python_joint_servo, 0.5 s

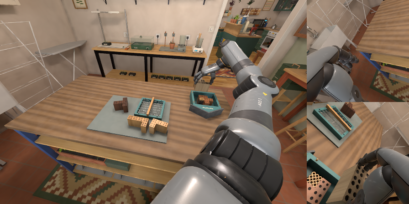R joints 6 90 9 41 115 -90 -84, 372 -744 167, 9 -10 -99, 80 61 1, 83, tips 17 -1 124, 28 99 125, 6 99 125, -14 42 56. L joints 44 70 -10 125 68 -101 48, 535 283 307, 0 0 -100, -100 0 0, 96, tips 17 13 122, 29 -106 123, 6 -107 125, -18 -107 121. Torso joints 635. Base. Head -42 40. Camera 113 -36 542, 56 -52 -64, -67 -74 1
right.servo_j([0.113, 1.573, 0.165, 0.717, 2.016, -1.566, -1.470])
right.gripper.move(0.083)
right.move_thumb(0.017, -0.001, 0.124)
right.move_index(0.028, 0.099, 0.125)
right.move_middle(0.006, 0.099, 0.125)
right.move_ring(-0.014, 0.042, 0.056)
left.servo_j([0.763, 1.227, -0.167, 2.189, 1.188, -1.758, 0.832])
left.gripper.move(0.096)
left.move_thumb(0.017, 0.013, 0.122)
left.move_index(0.029, -0.106, 0.123)
left.move_middle(0.006, -0.107, 0.125)
left.move_ring(-0.018, -0.107, 0.121)
torso.move(0.635)
base.move(0.000, 0.000, 0.000)
head.move(-0.736, 0.706)

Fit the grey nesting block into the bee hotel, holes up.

right.servo_j([0.023, 1.549, 0.200, 0.749, 2.034, -1.517, -1.499])
right.gripper.move(0.068)
right.move_thumb(0.019, 0.030, 0.123)
right.move_index(0.027, 0.083, 0.127)
right.move_middle(0.006, 0.083, 0.125)
right.move_ring(-0.013, 0.042, 0.056)
left.servo_j([0.762, 1.227, -0.166, 2.188, 1.188, -1.758, 0.831])
head.move(-0.735, 0.706)
